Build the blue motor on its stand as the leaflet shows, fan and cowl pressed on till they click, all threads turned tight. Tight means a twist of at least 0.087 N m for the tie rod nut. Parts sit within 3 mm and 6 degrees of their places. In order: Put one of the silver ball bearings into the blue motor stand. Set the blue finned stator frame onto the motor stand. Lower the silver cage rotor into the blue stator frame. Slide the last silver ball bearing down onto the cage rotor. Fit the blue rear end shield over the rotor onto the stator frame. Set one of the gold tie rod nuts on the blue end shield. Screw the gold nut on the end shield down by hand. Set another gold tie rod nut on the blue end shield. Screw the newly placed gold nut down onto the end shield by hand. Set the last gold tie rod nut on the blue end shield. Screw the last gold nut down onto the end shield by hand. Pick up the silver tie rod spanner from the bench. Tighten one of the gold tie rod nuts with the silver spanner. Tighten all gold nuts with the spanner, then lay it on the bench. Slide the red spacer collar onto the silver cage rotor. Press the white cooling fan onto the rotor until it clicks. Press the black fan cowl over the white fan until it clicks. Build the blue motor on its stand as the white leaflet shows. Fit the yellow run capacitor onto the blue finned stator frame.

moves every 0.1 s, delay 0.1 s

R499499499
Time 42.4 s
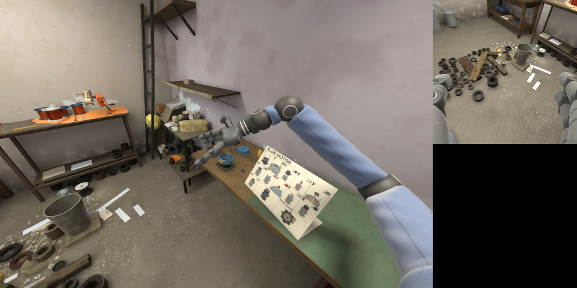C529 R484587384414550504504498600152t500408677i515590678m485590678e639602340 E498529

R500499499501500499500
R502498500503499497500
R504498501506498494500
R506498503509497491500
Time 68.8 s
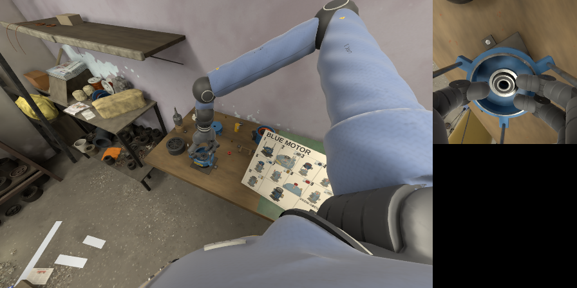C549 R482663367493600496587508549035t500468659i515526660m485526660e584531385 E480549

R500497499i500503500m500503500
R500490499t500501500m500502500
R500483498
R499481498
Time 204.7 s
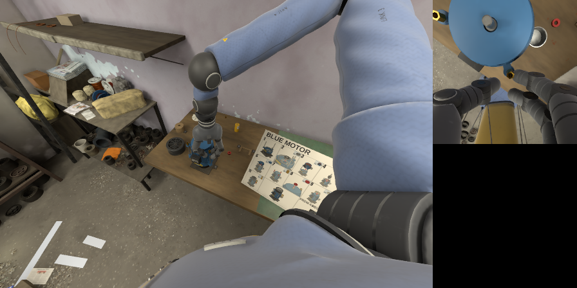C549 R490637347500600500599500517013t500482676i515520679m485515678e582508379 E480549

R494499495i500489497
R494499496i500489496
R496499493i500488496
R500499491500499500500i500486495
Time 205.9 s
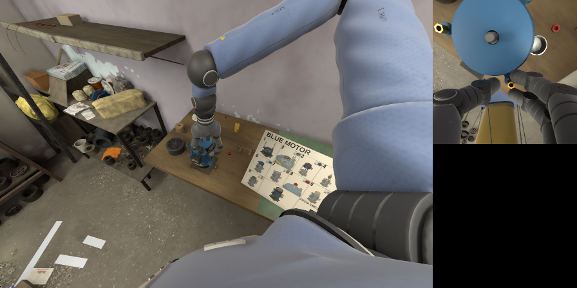C549 R489637351500600500598500517013t500482676i515520679m485515678e583508379 E480549

R503499495i500495498
R504499493i500495498
R503499492i500495498
R502499491i500494498
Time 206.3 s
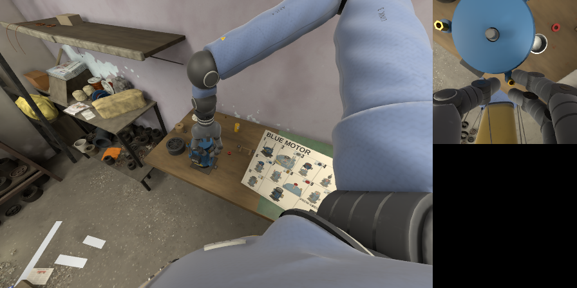C549 R490637349500600500599500517013t500482676i515519679m485515678e583509379 E480549

R500499491i500493498
R498499492i500492498
R497499492
R495499493i500490497
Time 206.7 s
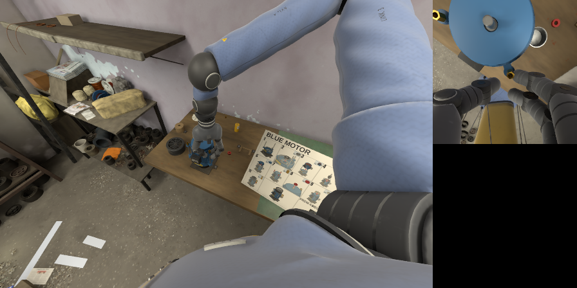C549 R490637347500600500599500517013t500482676i515520679m485515678e582508379 E480549

R494499494
R493498494i500489496
R495498492i500488496
R500499491i500486495
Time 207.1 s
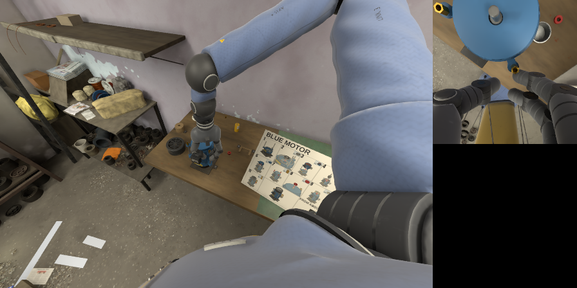C549 R489637345500600500599500517014t500482676i515521680m485515678e580508380 E480549

R510499499e518501496
R517499510i500501500
R507498519i500507502
R492498521i500508503
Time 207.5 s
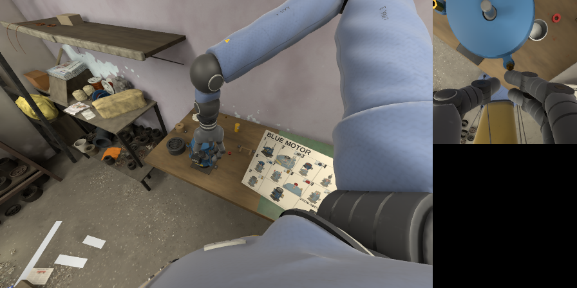C549 R493637347500600500599500517008t500482676i515510676m485515678e587509378 E480549

R486499510i500506502
R488499497i500502501
R493499494
R499499495
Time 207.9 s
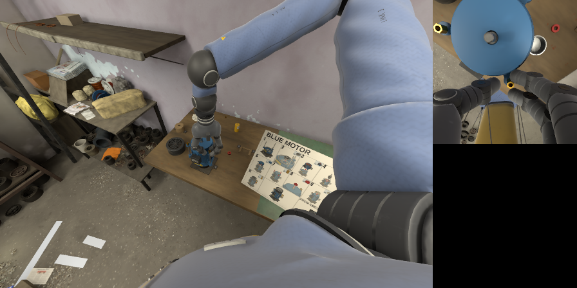C549 R489637351500600500598500517013t500482676i515520679m485515678e583509379 E480549

R502499495i500495499
R504499494
R503499492i500494498
R502499491i500494498
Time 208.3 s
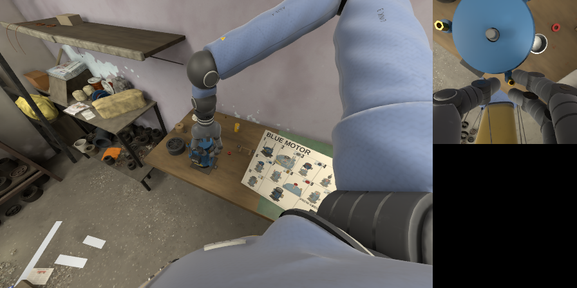C549 R490637350500600500599500517013t500482676i515519679m485515678e584509379 E480549

R500499491
R498499492i500492498e500498499
R496499492i500492497e499499500
R495499493i500491497
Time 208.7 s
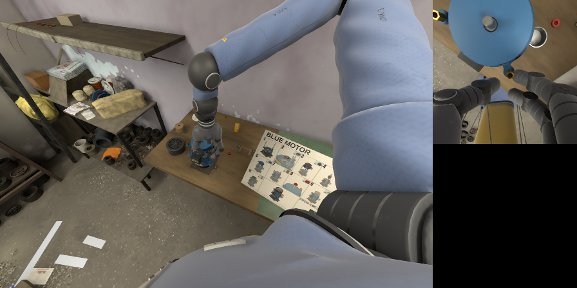C549 R490637347500600500599500517013t500482676i515520679m485515678e582508379 E480549

R494499494i500489496
R493498495
R496498492i500488496
R500499491i500486495
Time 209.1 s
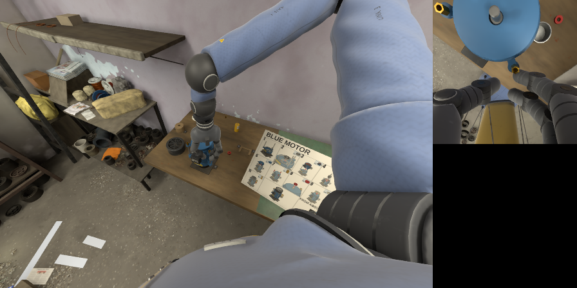C549 R489637345500600500599500517014t500482676i515521680m485515678e580508380 E480549

R510499499i500488496
R517499510i500501500
R507498519i500506502e521503496
R493498522i500508503
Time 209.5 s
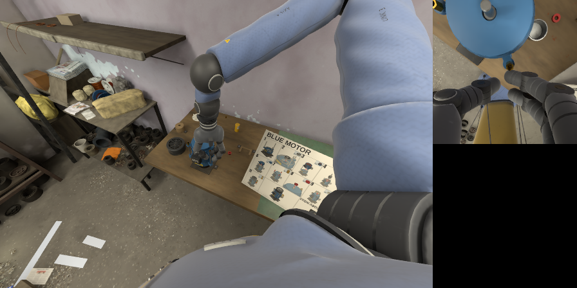C549 R493637347500600500599500517008t500482676i515510676m485515678e587509378 E480549

R489499514i500506502
Ri500503501
Ri500501500
Ri500499500
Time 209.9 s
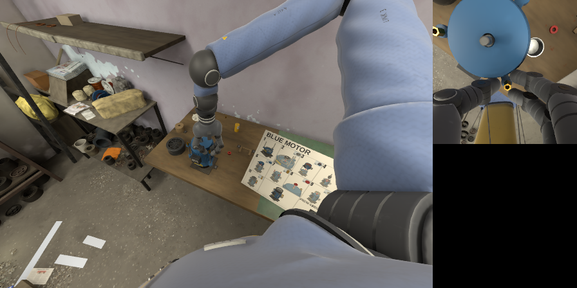C549 R491637352500600500599500517012t500482676i515517678m485515678e586509378 E480549

hold
hold
R495499495
R492499492
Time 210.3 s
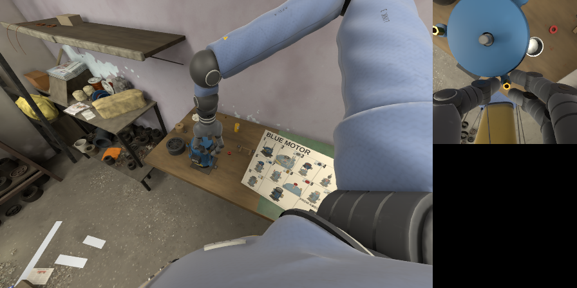C549 R490637352500600500599500517011t500482676i515516678m485515678e585509379 E480549

hold
R499499496
R502499495
R503499494i500496499
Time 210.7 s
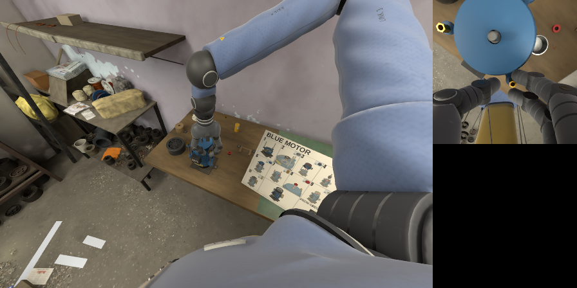C549 R489637350500600500598500517013t500482676i515519679m485515678e583509379 E480549

R503499493i500495499
R502499492
R501499491i500494498
R499499491i500493497
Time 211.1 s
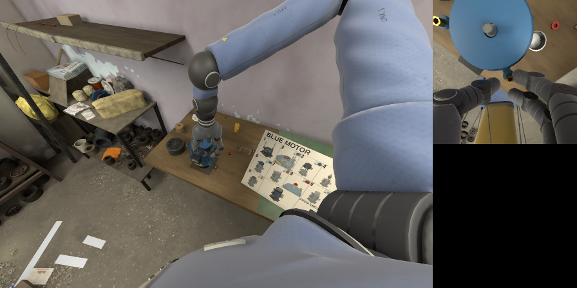C549 R490637348500600500599500517013t500482676i515520679m485515678e584509379 E480549

R497499493i500492497
R495499494
R493499494i500491497
R493499494500500500500i500490497
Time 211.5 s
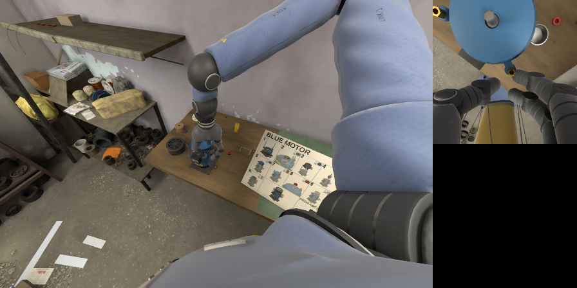C549 R490637346500600500599500517013t500482676i515520679m485515678e581509380 E480549

R495498492i500489496
R500498491i500488496e503499499
R510499499i500489496e518501496
R517499510i500500501e531505494
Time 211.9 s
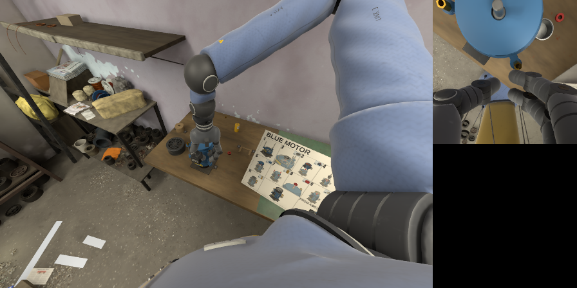C549 R490637343500600500599500517009t500482676i515511676m485515678e582508379 E480549

R508499519i500505502e522506496
R493498522i500507502e504503500
R485499510
R487499497
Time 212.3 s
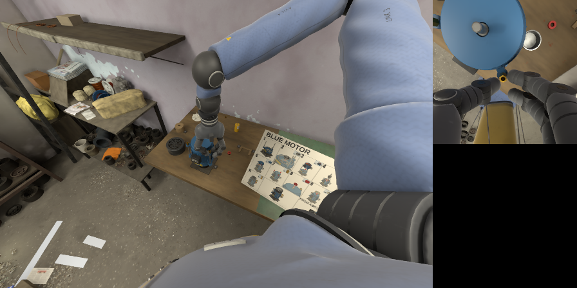C549 R490637352500600500599500517011t500482676i515515677m485515678e584509379 E480549

R493498494
R499498495i500498500
R503499495
R504499494i500495499
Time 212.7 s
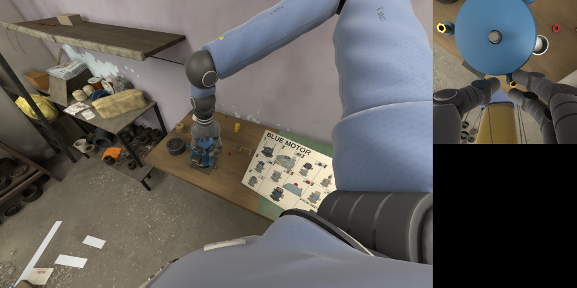C549 R489637350500600500599500517013t500482676i515520679m485515678e583508379 E480549

R503499493i500495499
R502499492i500495499
R500499491i500494498
R499499491i500493498
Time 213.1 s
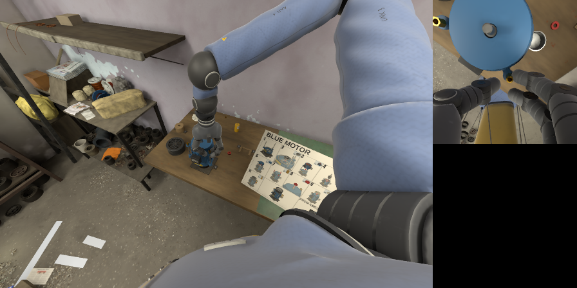C549 R490637348500600500599500517013t500482676i515520679m485515678e583509379 E480549

R497499492
R495499493i500491497
R494499494
R493499494i500489496
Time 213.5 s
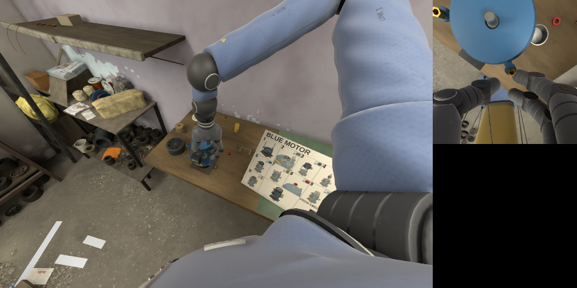C549 R490637346500600500599500517013t500482676i515520680m485515678e581508379 E480549

R495499491i500488496
R500499491
R510499499i500488496
R517498510i500501500e530503493
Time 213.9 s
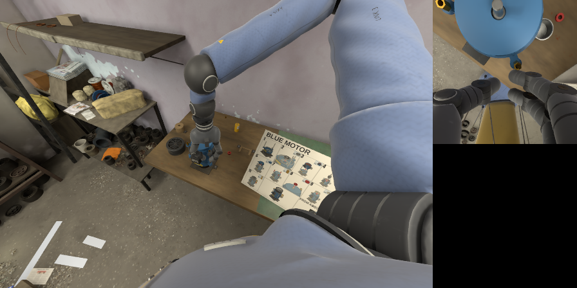C549 R490637344500600500599500517008t500482676i515510676m485515678e583509379 E480549

R507498518i500506502e520502495
R492498521i500507502e503502500
R486499510i500505502
R488499497i500502501
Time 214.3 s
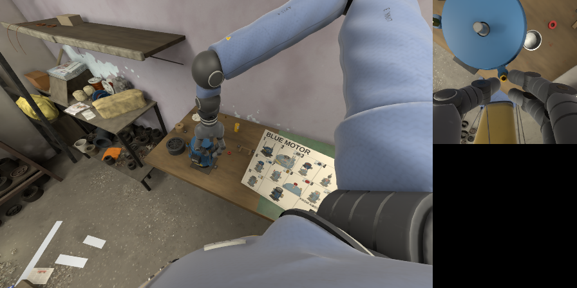C549 R490637352500600500599500517011t500482676i515515677m485515678e584509379 E480549

R493499494
R499498496
R503499495
R504499494i500495498
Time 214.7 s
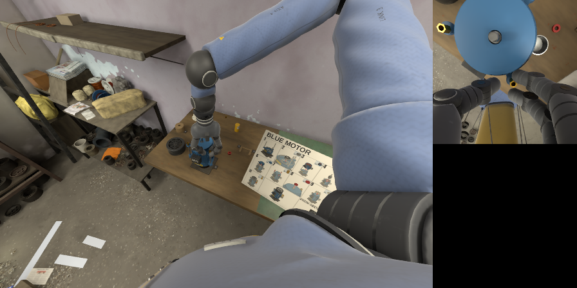C549 R489637351500600500599500517013t500482676i515519679m485515678e583508379 E480549

R503499492
R502499492i500495498
R500499491i500494498
R499499491i500493498
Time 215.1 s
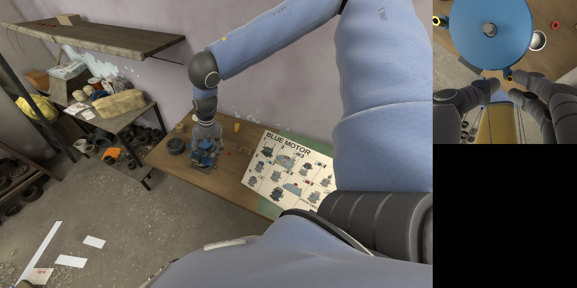C549 R490637348500600500599500517013t500482676i515519679m485515678e583508379 E480549

R497499492
R495499493i500492497
R494499494i500491497
R493499494i500490497
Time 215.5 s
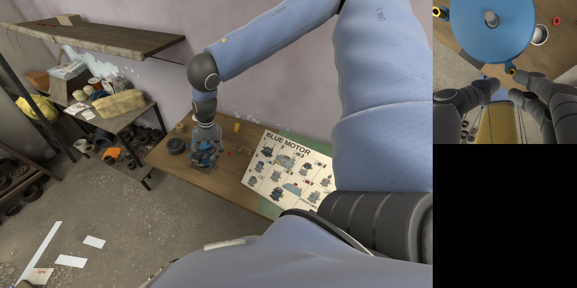C549 R490637346500600500599500517013t500482676i515520679m485515678e581508380 E480549

R495499492i500488496
R500499491i500487496
R510499499i500488496
R517498510i500500501e531504494
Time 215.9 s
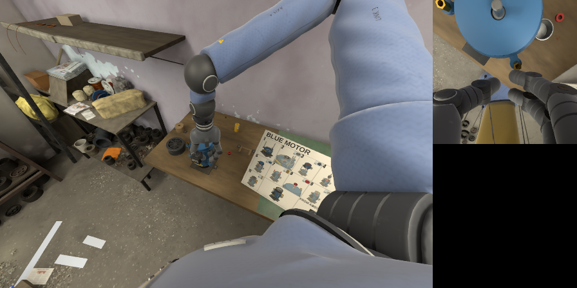C549 R490637344500600500599500517008t500482676i515510676m485515678e583509379 E480549

R507498518i500506502e520502495
R493498522i500507502e503501499
R489499514i500506501e497502502
Ri500503501
